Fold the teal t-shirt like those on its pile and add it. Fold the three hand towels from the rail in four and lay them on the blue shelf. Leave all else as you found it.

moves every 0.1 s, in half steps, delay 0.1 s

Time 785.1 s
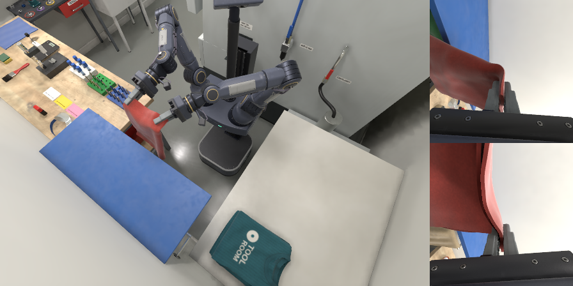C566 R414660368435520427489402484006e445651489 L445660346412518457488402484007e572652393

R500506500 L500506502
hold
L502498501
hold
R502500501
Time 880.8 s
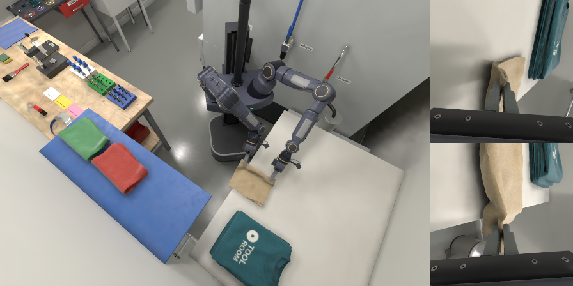C566 R543791349469560426465421450007e516691398 L579791323455561435465420450005e639707414

R513518522503500497500 L513518522503500497500
R511514520 L513516520503500497500
R510510516503500497500 L510512518503500497500
R508508515 L509508514
R505506511 L507504511501500498500
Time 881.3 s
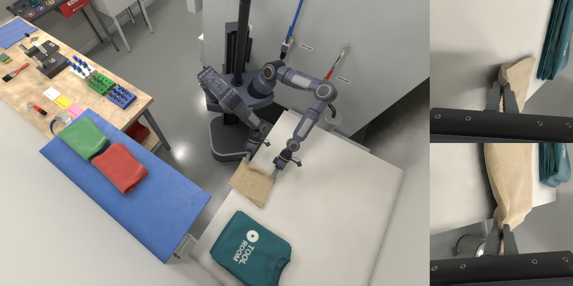C566 R546795354471563428463423448007e519693398 L582795328456563437464423448005e641708416

R504504509 L502502508
L499500506
L499500504502500500500
R499498502
L499498502
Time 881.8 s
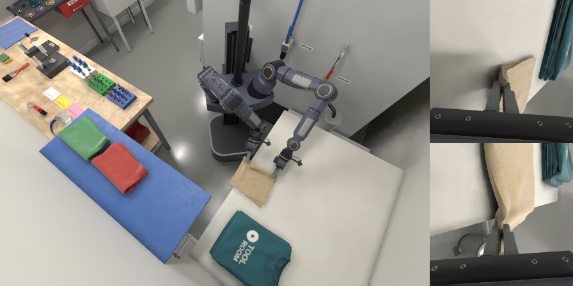C566 R547796355471563428463423448007e520694398 L583796329456564437463423447005e642708416

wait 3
R498498500 L497498503
hold
hold
R496498501
hold
hold
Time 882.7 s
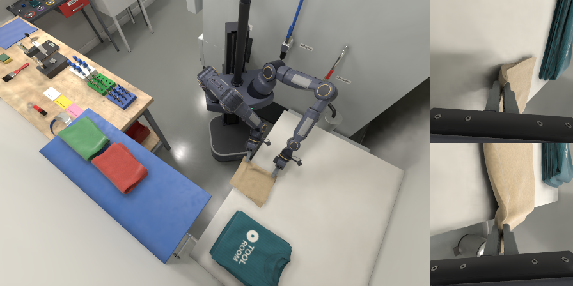C566 R547796355471563428463423448007e520694398 L583796329456564437463423447005e642708416

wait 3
R499498502500500500506 L499498502500500500510
R500496502500500500514 L499496502500500500515
R501492504 L499492504
R501488506500500500519 L499488506500500498520
R503484512 L502484510
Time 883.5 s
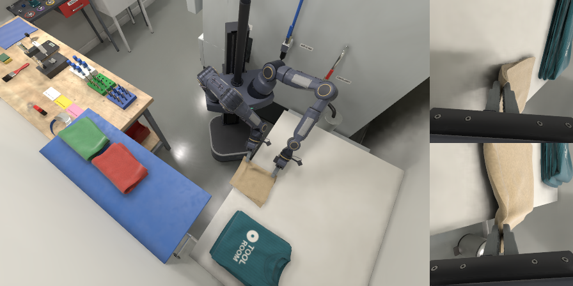C566 R547795355471563428464423448007e520694398 L583795330456564437464423447005e642707417

R508480517500498500523 L508480515498498500524
R512474526 L514476524498496500500
R516468531498496500506 L516474533498494500529
R514470532 L512472532500494500500
R509478529498494500503 L505478530502494500511
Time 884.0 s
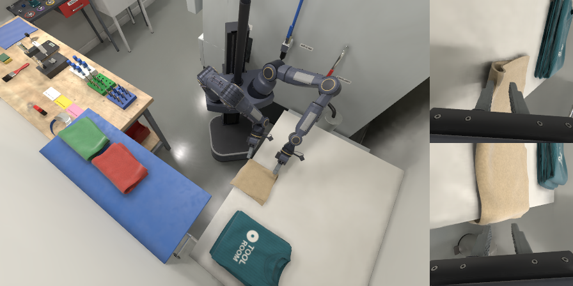C566 R550789360472562427465423447034e521689401 L586790335458563435465422447032e646704422

R498488517496488499500 L494484520504490499500
R488496509494480499504e483492498 L483490516506484499504
R474498502492474502500 L471494515508482500500e478484487
R467498498492472502503 L462496515510480498503e471484480
R458500495492472502500 L457496518512480497500e459478475
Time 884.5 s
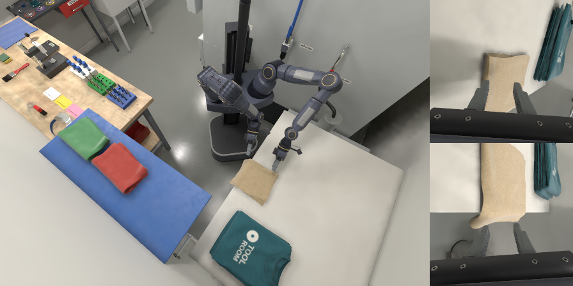C566 R548787363483559421474420446044e518686402 L583787340466566434472425440044e645699423

R453502492492474502503 L454496521514480497503e449470473
R449500491492474502500 L454494521514478499500e447470473
R448502488492472502504 L450494524514478499504e443472474
R447502486490472502500 L453494525512476499500e445478476
R449502483490472502503 L455494527512476499503e450484479
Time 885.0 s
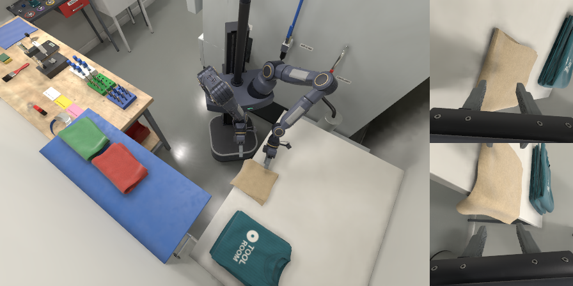C566 R536788360503553415488416447051e508684400 L571786344479575437483433427051e633692417

R455500482492472500500 L459492526508476498500e454490480
R460502479492472500503 L463492525506474499503
R466504477492472502500 L467492524504474499500
R471504474492474502503 L469494524500474500503
R473506471492474502500 L467498526496474501500
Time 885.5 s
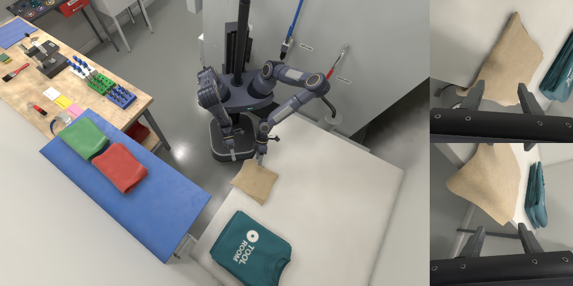C566 R526789355523547415502412452060e494686397 L562784350494578438500438421060e622689412

R470510470492474502503 L461500528492472502503
R470514468492476502500 L460504530490472500500
R469516466492476502500 L458510530485472499503
R471518466492474500500 L458514530481472498500
R474518469492474502505 L460516530479472497500
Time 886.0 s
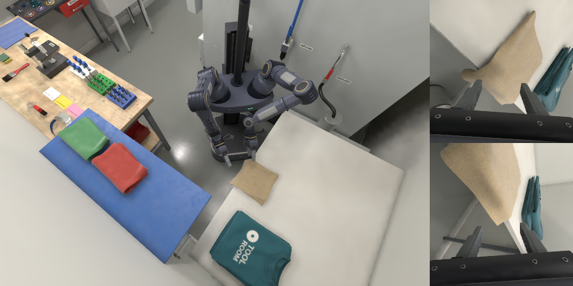C566 R518792346540542419513409460063e481690394 L552786357509573432519432430066e609693405

R475518471492474502500 L462518529475472498500
R478516474492476502500 L468520528472474496504
R480516478492476502500 L477522526472476496500e413560479
R485512481492478502500 L483520523472478494500
R490510484494480501500 L488522519472484494500
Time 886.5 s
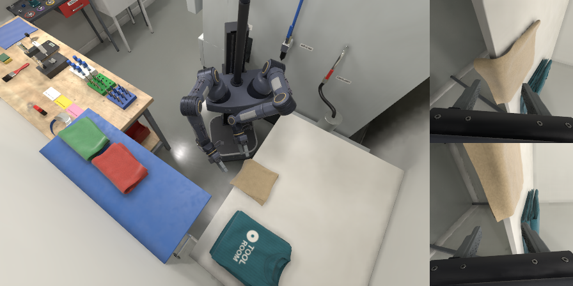C566 R512797339557537427522407470068e472697392 L543791364528556422531418453070e586705398

R493510487494480501503 L488526517474488494500
R495508487494482501500 L489526515476492495500
R497508488496486501500 L489526515480492494500
R500506492496488501500 L491524512482494494500
R501504496496490501500 L493520512486496495500e451528511
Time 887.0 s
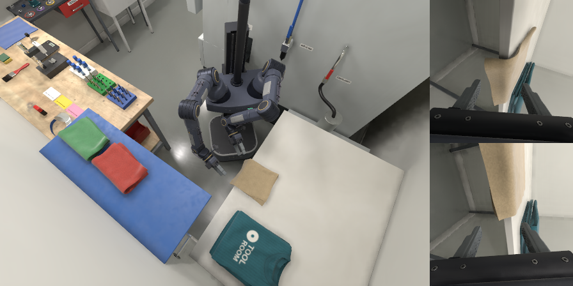C566 R511800335567535435527406477071e469702391 L540798367538537415530408474070e569718397

R501504498498492500500 L496514509491498496500e460514511
L497508505493498497500e468500512
R502498500500498500500
R502498501
hold
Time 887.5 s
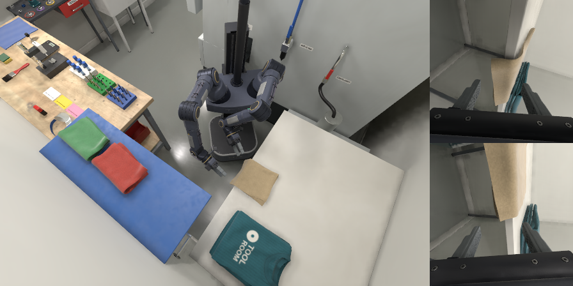C566 R510801334570534438528406480071e468705390 L539801368541530414528406481070e559722400

hold
hold
hold
R503498503
R505498503 L505500503
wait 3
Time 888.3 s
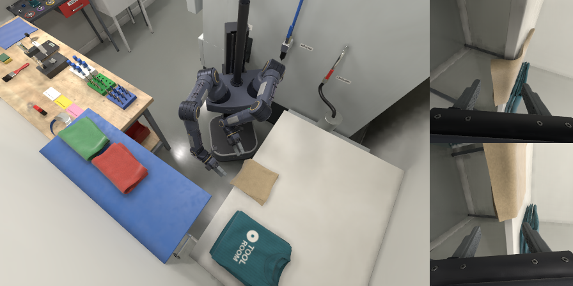C566 R511801334570534438528406480071e469704390 L539801369541530414528406480070e560722400

R510500498498500500510 L505500497500500500511
R519502492498500499518 L510504489500500498519
R531504484 L518508481498500499500
R537504481497500497525 L523512476498500499526
R540504478497500497500 L526512471497500497500
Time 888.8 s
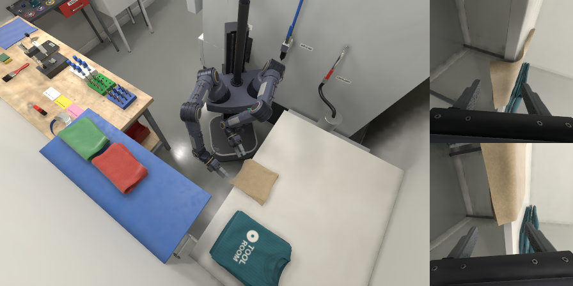C566 R515801331571533437527406481088e470706389 L542802366541529414527406481072e561722399

R538504479497500497500 L522510472497500497500
R536502477497500497500 L522506470497500497500
R534502478497500497500 L522504470497500497500
R533500476497500497500 L523500466497500497500
R535498475497500497500 L522500464497500497500
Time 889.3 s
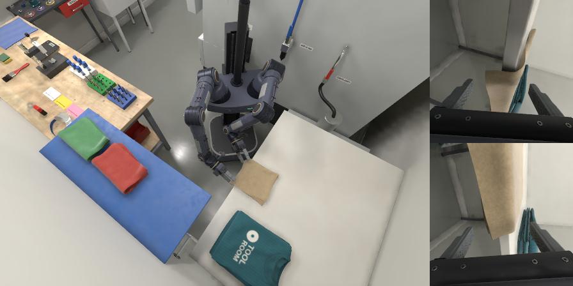C566 R524803325572529437524404483096e474711387 L547805357542526413524404483096e564724398

R533498474497502497500 L521498460497500497500
R531500474497502497500 L521498458497500497500
R529498475497500497500 L518498461497500497500
R526498478497500497495 L517500465497500495495
R517498486497500497500 L511500477
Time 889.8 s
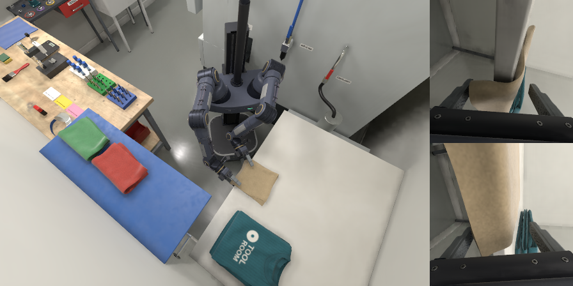C566 R532803318573525436520403485096e479716385 L552805347543522413520403486096e567724397

R511498493497500497491 L507498486497502497491
R502492500 L501492498
R497488505498500499490 L497488507498500500496
R492488510 L495488514
R491492512500500500492 L493492516500500500493
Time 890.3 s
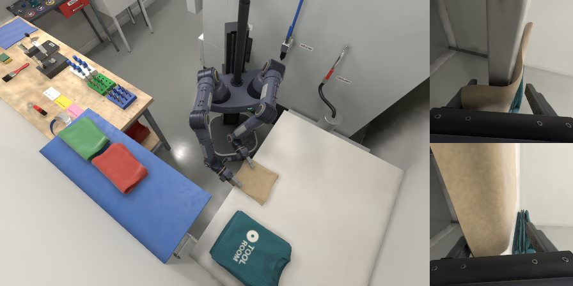C566 R533802317573522436518403487083e480717385 L553803345543520412519403487083e567724397

R487494515 L492496520
R485496516500500500492 L491496525500500500492
R483496516 L489496525
R485494516500500500492 L490492521500500500492
R487494515 L492488518
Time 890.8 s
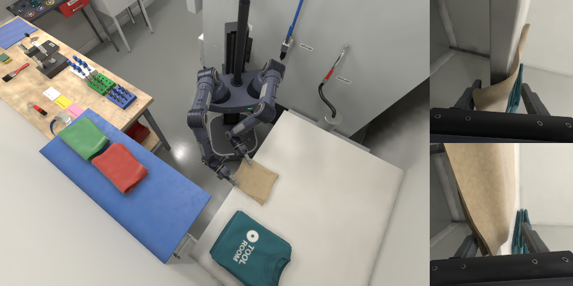C566 R529801320573522436518403487061e477715386 L550802350543520412518403487061e565724398

R491492512500500500493 L494484518500500500492
R492492510 L495484515
R494490510500500500494 L494486512500500500494
R496490507 L496488507
R499490506 L497488507
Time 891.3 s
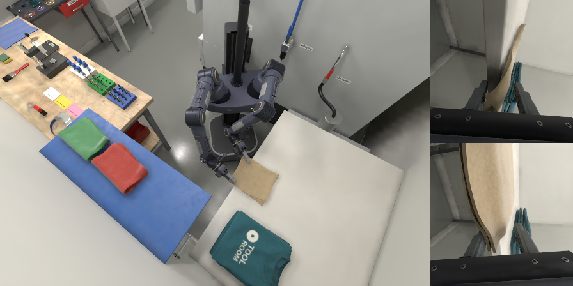C566 R527799323573522435518403487046e475713387 L548799353543520412518403487046e564721398

R499490504 L499490506
R501490504 L499492504
R500492502
R500496502500500500497 L500496502498500500497
L502498501498500500497
